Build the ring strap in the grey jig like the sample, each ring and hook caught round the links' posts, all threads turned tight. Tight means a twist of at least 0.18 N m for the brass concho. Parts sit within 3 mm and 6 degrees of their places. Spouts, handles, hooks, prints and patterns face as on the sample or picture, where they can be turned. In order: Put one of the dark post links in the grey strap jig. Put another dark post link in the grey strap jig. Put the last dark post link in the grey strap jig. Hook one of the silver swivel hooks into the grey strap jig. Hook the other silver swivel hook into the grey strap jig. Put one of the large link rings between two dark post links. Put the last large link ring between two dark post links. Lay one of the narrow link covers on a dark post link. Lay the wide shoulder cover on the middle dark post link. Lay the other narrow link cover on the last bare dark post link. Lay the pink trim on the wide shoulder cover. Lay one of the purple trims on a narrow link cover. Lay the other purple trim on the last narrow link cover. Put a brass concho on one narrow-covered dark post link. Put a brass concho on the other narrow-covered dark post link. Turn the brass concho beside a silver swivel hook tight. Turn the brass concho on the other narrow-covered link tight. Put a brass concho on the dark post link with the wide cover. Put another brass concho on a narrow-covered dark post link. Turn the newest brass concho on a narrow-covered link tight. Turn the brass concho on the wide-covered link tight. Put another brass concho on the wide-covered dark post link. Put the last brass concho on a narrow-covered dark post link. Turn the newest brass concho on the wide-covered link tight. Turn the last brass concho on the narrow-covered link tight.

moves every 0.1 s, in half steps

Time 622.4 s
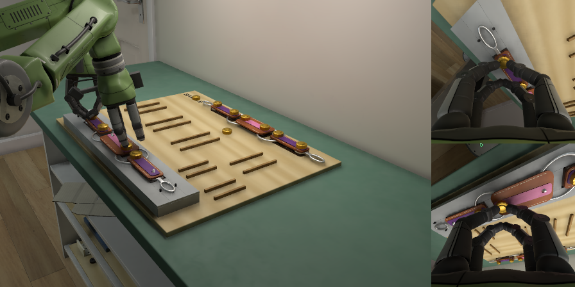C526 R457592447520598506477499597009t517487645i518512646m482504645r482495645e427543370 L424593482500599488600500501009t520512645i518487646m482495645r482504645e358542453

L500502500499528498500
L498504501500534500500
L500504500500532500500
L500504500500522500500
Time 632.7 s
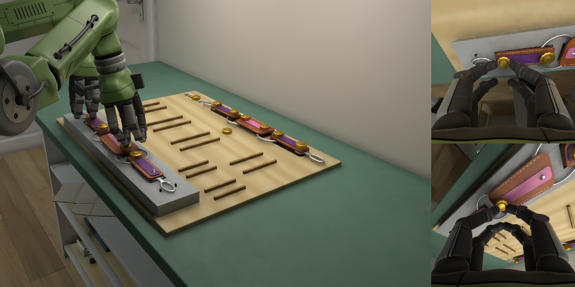C526 R458592446521598500506499600009t516487646i518512646m482505645r482495645e427544372 L421592485489599495545501411018t518518647i518483646m482483647r482517647e359537454

R495502493498538501500t503524487i500467479m500468478r500532478
R494502495498528501500i500466479m500467477r500533477
R492502496501520502500t503525486i500465478m500466476r500534476
R492502496501516502500t503526485i500464477m500465475r500535475
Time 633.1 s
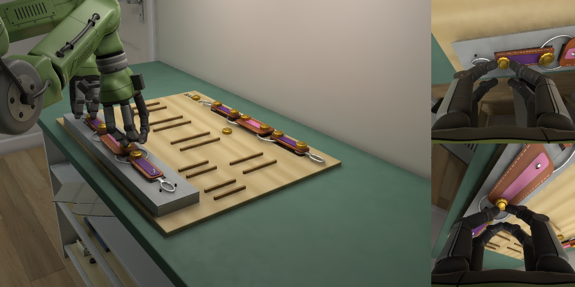C526 R458592445521598496523499597008t515487646i518512646m482505645r482495645e428544374 L421593485489599495545501411018t518518647i518483646m482483647r482517647e359537454

R491502497499516503500i500463476m500464474r500536474
R492502498498516501500t504527484i500463475m500463473r500536473
R491502497498516501500i500462474m500463472r500537472
R497498499500500500500t504529483i500461473m500462471r500538471
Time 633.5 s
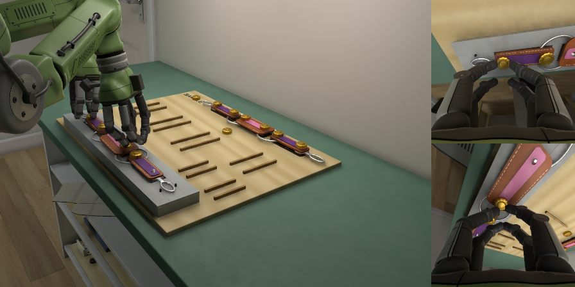C526 R458592445520598494533499594008t515487646i518511646m482505645r482495645e428544375 L421593485488599495545501411018t518517647i518483646m482483647r482517647e359537454

Rt504529482i500460471m500461469r500539469
hold
Rt503531480i500459469m500460467r500540467
Ri500458468m500459466r500541466
Rt503532479i500457467m500458465r500542465
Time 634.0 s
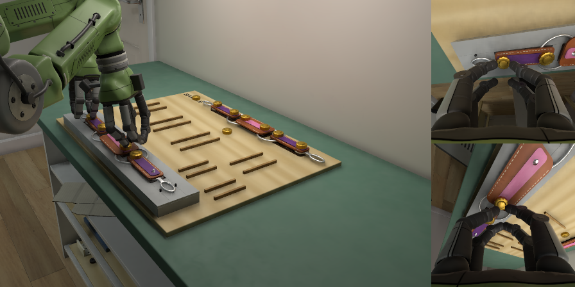C526 R459592445521598495530499595008t516487646i518511646m482505645r482496645e428544375 L421592485489599495545501411018t518517647i518483646m482483647r482517647e359537454

R492500498500510500500
R488504496499524503500
R487504495499534503500
R487504495498538504500
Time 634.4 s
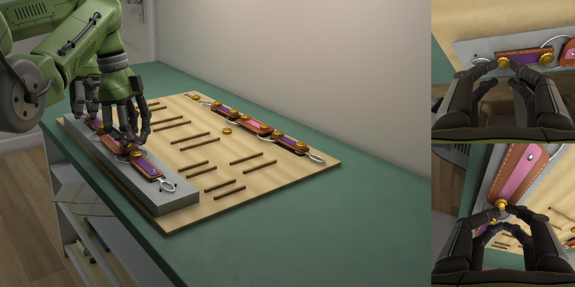C526 R458592445520598492542499591008t514488646i518511645m482505645r482496645e428544376 L421592485488599495545501411018t518517647i518483646m482483647r482517647e359537454

R485504496499528503500
R486502497499514503500
hold
hold
R496498501500500500500
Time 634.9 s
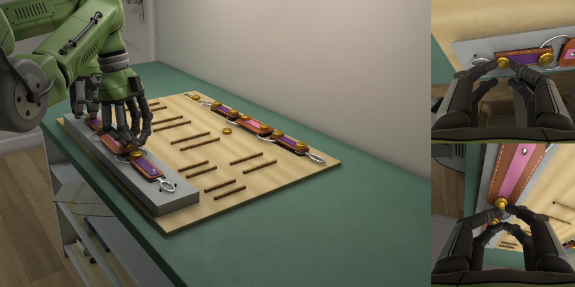C526 R458592444519598490553499585007t514488645i518511645m482505645r482496645e429544377 L421592485488599495545501411019t518517647i518483646m482483647r482517647e359537454

hold
hold
hold
hold
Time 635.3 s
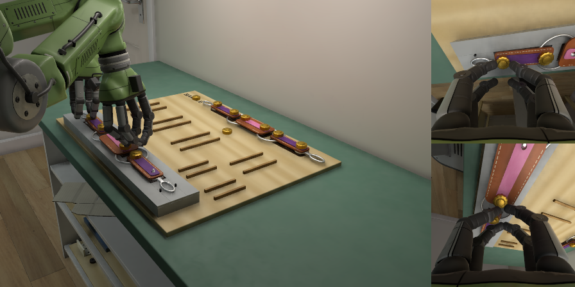C526 R459592443520597489553498585003t516490645i518509645m482505645r482496645e428544377 L421592485488599495545501411019t518517647i518483646m482483647r482517647e359537454

hold
Rm500459465r500541465
Rt502528482i500461469 Li500501500
Rt502522484i500465472m500460465r500540465
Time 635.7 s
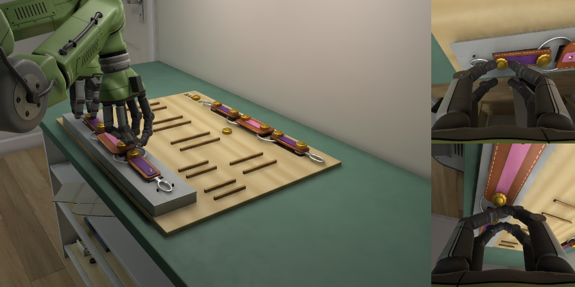C526 R459592443520597489553499585000t516495642i518505643m482505645r482496645e428544377 L421592485488599495545501411019t518517647i518482647m482483647r482517647e359537454

Rt501516490i500473481m500469475r500531475
Rt501501499i500494496m500492493r500508493
Rt501488503i500512503m500513501r500487501 Li500502500
Rt501486504i500515504m500516503r500483503
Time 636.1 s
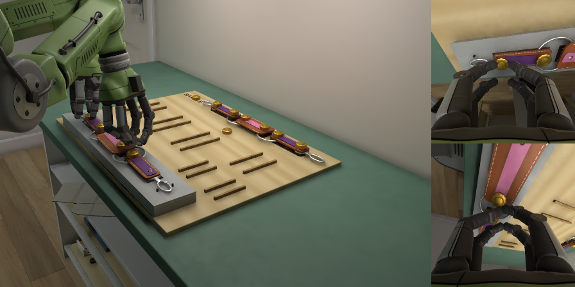C526 R459592444519598489553499585000t516493642i518507643m482507643r482493643e428544377 L421592485488599495545501411019t518517647i518482647m482483647r482517647e359537454

Rt502486504m500515503
Rt502490504i500507502m500508502r500492502
Rt502498501i500502501m500502501r500499501
Rt501502500m500499500r500501500
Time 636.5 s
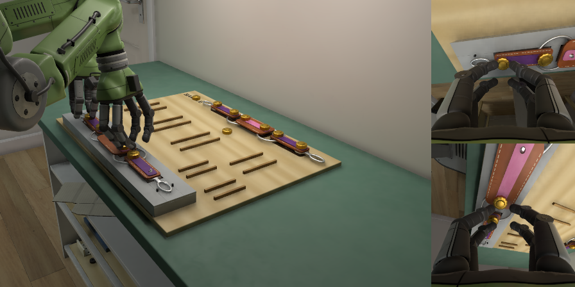C526 R458592444519598489553499585024t518479647i518519647m482521647r482479647e428544377 L421592485489599495545501411017t518517647i518484646m482483647r482517647e359537454

Ri500499500m500498500r500502500
hold
Rt500502500m500498500r500502500
Ri500499500
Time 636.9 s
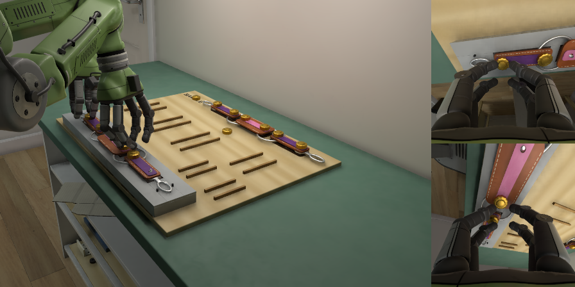C526 R458592444519598490553499585020t519482647i518518647m482519647r482482647e428544377 L421592485489599495545501411018t518517647i518484647m482483647r482517647e359537454

R496500501498494501500t500501500 L499500498500492500500i500499500
R484500501498480504500 L498498497499476498500
R479502505499462506500 L498498494499456498500
R487504506501442502500 L502502492500436500500
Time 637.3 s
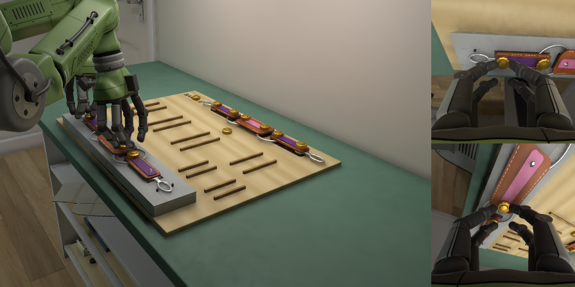C526 R455592445518598492536501593020t519482647i518518647m482518647r482482647e428544376 L421592484491599492564500423018t518517647i518483647m482483647r482517647e359537454

R497504507500436500500 L504504492500428500500
R501504504500446500500 L505504494500440500500
R499504503501466502500t500506500i500499500m500495500r500506500 L502502496500460500500t500494499i500505500m500505500r500495500
R500502500 L502502499500484500500i500500501
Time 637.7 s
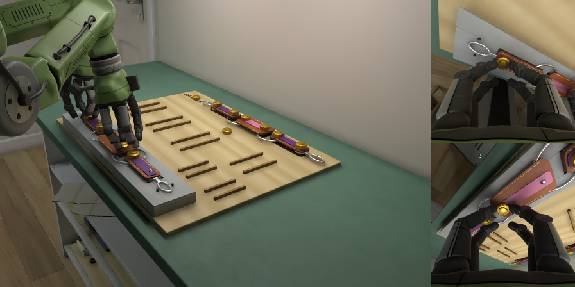C526 R455593446519598498504501600019t519483647i518518647m482517647r482483647e428544373 L422593483494599490587500451017t518516647i518483647m482484647r482516647e358540453

Rt500500499m500495500r500506500 Lt500499500m500505500r500495500
Rt500499499m500495500r500506500 Li500499500m500505500r500495500
Rm500495500r500506500 Lm500505500r500495500
Rm500495500r500506500 Lm500505500r500495500
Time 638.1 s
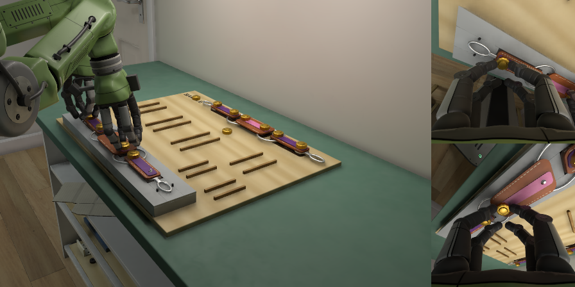C526 R455593446519598499503501600019t519483647i518518647m482510647r482492647e428544373 L422593483494599489588500452017t518515647i518483647m482491647r482509647e358540453

Rm500494500r500505500 Lm500506500r500495500
Rt500501500i500497499m500499499r500502499 Lt500493497i500509497m500508496r500492496
Rt500513495i500481492m500484491r500517490 Li500510497m500507496
Rt500522490i500468484m500472482r500529481 Lt500493498i500510497m500507496r500492496
